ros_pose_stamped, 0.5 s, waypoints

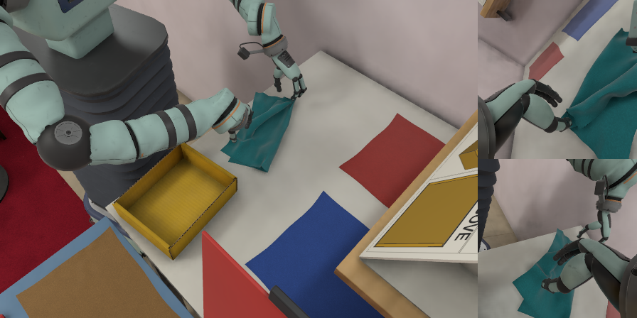R 433 18 52, -1 0 -100, -6 100 0, 40, tips 13 13 104, 18 66 105, 3 66 105. L 479 196 56, 0 0 -100, -99 13 0, 33, tips 13 -17 104, 18 -63 105, 3 -63 105. Base. Camera 739 -505 780, -29 50 -81, 87 49 -1
right_pose: {position: {x: 0.4333, y: 0.0180, z: 0.0520}, orientation: {x: 0.032, y: -0.999, z: -0.002, w: 0.003}}
right_gripper: {position: 0.0399}
right_thumb: {thumb_x: 0.0125, thumb_y: 0.0133, thumb_z: 0.1044}
right_index: {index_x: 0.0176, index_y: 0.0658, index_z: 0.1052}
right_middle: {middle_x: 0.0032, middle_y: 0.0657, middle_z: 0.1051}
left_pose: {position: {x: 0.4792, y: 0.1961, z: 0.0556}, orientation: {x: -0.661, y: 0.751, z: -0.002, w: 0.001}}
left_gripper: {position: 0.0329}
left_thumb: {thumb_x: 0.0128, thumb_y: -0.0174, thumb_z: 0.1044}
left_index: {index_x: 0.0177, index_y: -0.0627, index_z: 0.1051}
left_middle: {middle_x: 0.0034, middle_y: -0.0632, middle_z: 0.1051}
base: {forward: 0.0000, left: 0.0000, turn_left: 0.000}

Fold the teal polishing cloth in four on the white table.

right_pose: {position: {x: 0.4219, y: 0.0268, z: 0.0364}, orientation: {x: 0.050, y: -0.999, z: -0.004, w: 0.001}}
right_gripper: {position: 0.0400}
right_thumb: {thumb_x: 0.0127, thumb_y: 0.0130, thumb_z: 0.1044}
right_index: {index_x: 0.0176, index_y: 0.0648, index_z: 0.1052}
right_middle: {middle_x: 0.0033, middle_y: 0.0658, middle_z: 0.1051}
left_pose: {position: {x: 0.4872, y: 0.1864, z: 0.0448}, orientation: {x: -0.617, y: 0.787, z: -0.003, w: 0.003}}
left_gripper: {position: 0.0300}
left_thumb: {thumb_x: 0.0130, thumb_y: -0.0176, thumb_z: 0.1041}
left_index: {index_x: 0.0177, index_y: -0.0604, index_z: 0.1059}
left_middle: {middle_x: 0.0034, middle_y: -0.0609, middle_z: 0.1050}
